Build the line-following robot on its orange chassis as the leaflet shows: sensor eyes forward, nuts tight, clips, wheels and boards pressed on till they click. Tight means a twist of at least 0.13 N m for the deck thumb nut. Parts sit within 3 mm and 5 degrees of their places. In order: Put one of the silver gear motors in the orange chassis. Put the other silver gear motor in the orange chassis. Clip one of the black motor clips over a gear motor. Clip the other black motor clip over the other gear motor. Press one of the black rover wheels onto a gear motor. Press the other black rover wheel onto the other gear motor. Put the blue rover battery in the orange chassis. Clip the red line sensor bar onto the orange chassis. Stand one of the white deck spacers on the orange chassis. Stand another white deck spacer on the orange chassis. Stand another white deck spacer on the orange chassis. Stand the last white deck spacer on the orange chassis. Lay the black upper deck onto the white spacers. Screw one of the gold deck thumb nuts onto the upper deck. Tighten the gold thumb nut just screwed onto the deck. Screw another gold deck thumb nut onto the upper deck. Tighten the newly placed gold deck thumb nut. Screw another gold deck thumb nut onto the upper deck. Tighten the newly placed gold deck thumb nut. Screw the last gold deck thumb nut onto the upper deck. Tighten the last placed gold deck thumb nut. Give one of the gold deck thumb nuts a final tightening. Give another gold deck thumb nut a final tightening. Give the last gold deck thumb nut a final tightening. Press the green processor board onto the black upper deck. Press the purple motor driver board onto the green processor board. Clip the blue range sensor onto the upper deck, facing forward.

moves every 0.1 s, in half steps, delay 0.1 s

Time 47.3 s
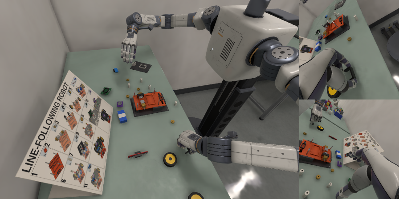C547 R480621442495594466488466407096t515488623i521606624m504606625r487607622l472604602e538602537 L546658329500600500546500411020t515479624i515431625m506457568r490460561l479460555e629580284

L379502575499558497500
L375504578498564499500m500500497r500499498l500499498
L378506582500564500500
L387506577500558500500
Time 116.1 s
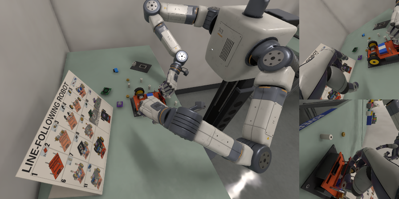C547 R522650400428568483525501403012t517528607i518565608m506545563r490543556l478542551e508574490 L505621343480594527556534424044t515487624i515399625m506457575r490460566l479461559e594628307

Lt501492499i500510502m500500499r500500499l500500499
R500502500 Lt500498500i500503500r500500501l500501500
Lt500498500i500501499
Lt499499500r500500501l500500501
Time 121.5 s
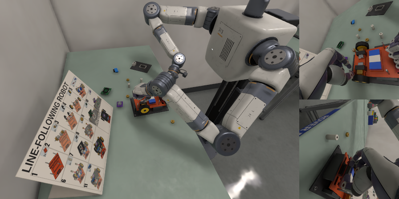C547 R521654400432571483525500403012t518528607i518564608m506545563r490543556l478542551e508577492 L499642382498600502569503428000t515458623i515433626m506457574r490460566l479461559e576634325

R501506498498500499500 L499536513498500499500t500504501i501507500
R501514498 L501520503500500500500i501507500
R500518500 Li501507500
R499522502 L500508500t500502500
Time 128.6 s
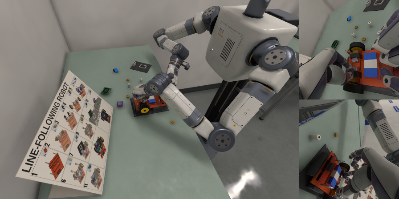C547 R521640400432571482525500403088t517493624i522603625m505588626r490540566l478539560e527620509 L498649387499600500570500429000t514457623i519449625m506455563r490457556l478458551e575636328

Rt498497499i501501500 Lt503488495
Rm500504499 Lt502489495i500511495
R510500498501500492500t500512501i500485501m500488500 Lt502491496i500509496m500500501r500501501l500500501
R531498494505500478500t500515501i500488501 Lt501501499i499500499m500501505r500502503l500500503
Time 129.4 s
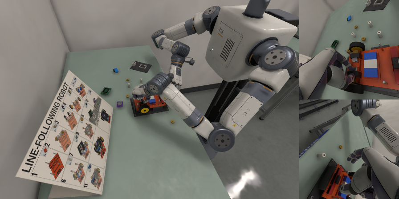C547 R533643398460591490525500403066t515507625i524587626m506588625r490540566l478539560e524619504 L498649387500600500570500429006t514468623i518438626m506456570r490459562l479460557e575636328

R555540489516500435500t500511500i500489500m500488500 Lt500502501i499497500
R540546494511500457500t500509500i500488500m500488500 Li499500500r500500502
R521540496505500478500t500499500i500499500m500499500 L501486498t501498500i498501499r500500502
Rt500505499i500497499m500497499r500500499l501500499 L502462496
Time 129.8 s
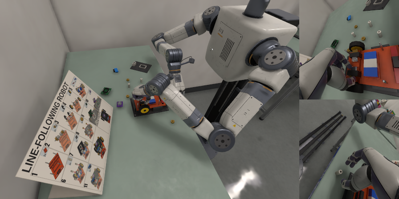C547 R544652397498600500525500403038t515520625i524572626m506573625r490540566l478539560e524622499 L498649387500600500570500429012t514472624i516433626m506457574r490460564l478461559e575636328

R503506499t500503500i500497500m500496500r500499500l501500500 L504440476506504505500
Rm500495500r500500501 L510430439518508514500
Rt500501500i500499500m501500500r500500501 L517432403528514521500i500500501
Rt500508499i500497499m500497499r500500499l500501499 L524440382534518526500
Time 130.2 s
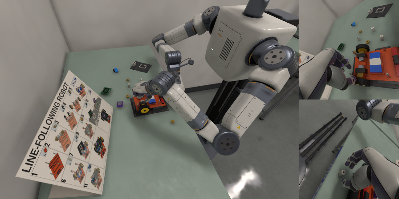C547 R545654397500600500525500403032t515523624i524570626m506570625r490540566l479539560e525623499 L499637379493599508567510426010t515471624i515434625m506457575r490460565l479461559e576633324

Rt500503500i500498500m500498500r500500499l500501500 L523450379531516525500e576498446
Rt500507498i500496499m500495499r500500498l500500499 L521452378520510518500e560490454
Rt500497500i500501500m500501500r500500501l500500501 L518454390509504509500
Rr500500501 L515458404503502503500
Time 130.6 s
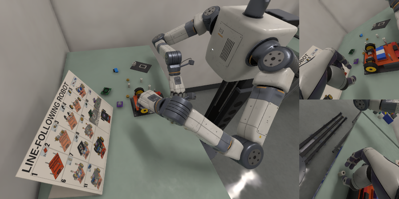C547 R545654397500600500525500403023t516529623i524567625m506567625r490540565l479539559e525624499 L504626355480594527556533424010t515471624i515434626m506457574r490460565l479461559e591632312

Rm500502501l500500501 L510470432
L506488468
hold
hold
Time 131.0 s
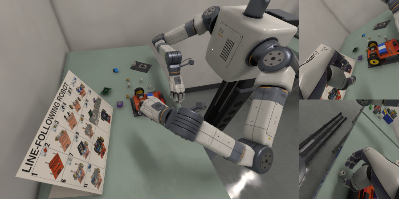C547 R545654397500600500525500403030t515525624i524569625m506569625r490540566l479539560e525623499 L506621343479594528556535424010t515471624i515434626m506457575r490460565l479461559e594628306

L499500502
R500500500
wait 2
R502500501
hold
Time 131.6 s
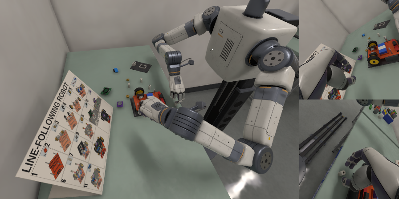C547 R545653397500600500525500403030t515524624i524569625m506569625r490540566l479539560e525623499 L505621343479594527556534424010t515471624i515434626m506457575r490460565l479461559e594628306

hold
hold
R503514499t500501500m500499499
R503528499t500506499i500498500m500497499r500500499l500500499
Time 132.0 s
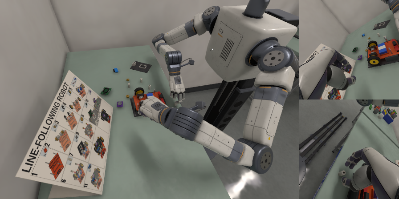C547 R545654397500600500525500403030t515524624i524569625m506569625r490540566l479539560e525624499 L505621343479594527556534424010t515471624i515434626m506457574r490460565l479461559e594628306

R503534499t500501500i500501500m500499500r499500500
R502530501t500505499i500498500m500497500r500500499
R500518500t500500501m500499501r500500501l501500500
R500508500t500502500m500499500r501500500
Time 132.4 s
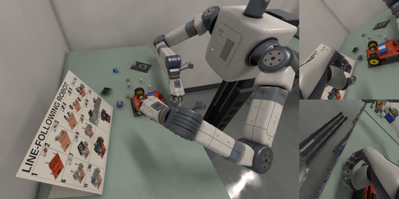C547 R546660397500600500525500403024t515528623i524568625m506567625r490540566l478539559e527626499 L505621343479594527556534424010t515471624i515434626m506457575r490460565l479461559e594628306

R500502500t500498501
Rt500503499i500499500m500498499r500500499
Rt500499500m500500501r499500500
Rt500503500i500497500m500496500
Ri500497501
Ri500497501m500495500
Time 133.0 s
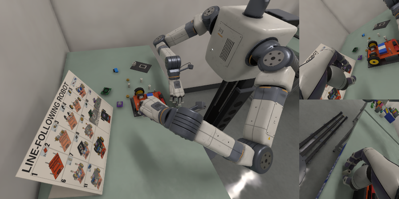C547 R546660397500600500525500403021t515529624i524566625m506565625r490540566l479539559e527626500 L505621343479594527556534424010t515471624i515434626m506457575r490460565l479461559e594628306

Rt500503500i500496500m500495500
Ri500494499m500495500
Rt499503501i500494500m500495500
Rt499503500i500495500m500495500
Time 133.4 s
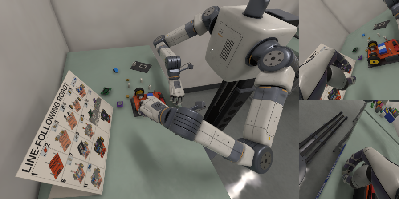C547 R546660397500600500525500403012t516533624i524561625m506559625r490540566l479539559e527626500 L505621343479594527556534424010t515471624i515434626m506457575r490460565l479461559e594628306

Rt500499500i500495500m500499500
Ri500494500m500501500
Rt500501500i500497500m500499500
Rt500508499i499499499m500496499
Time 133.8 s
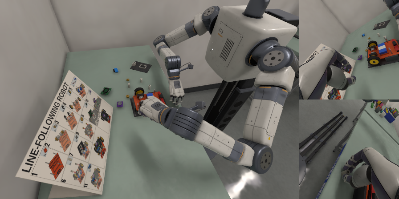C547 R546660397500600500525500403009t515532624i524555626m506556626r490540566l479539559e527626500 L505621343479594527556534424010t515471624i515434626m506457575r490460565l479461559e594628306

Rt501509498r500500497l500500498
Rt501507498
Rt501506498i499497499r500500497l500500497
Rt500506498m499496498r500500497
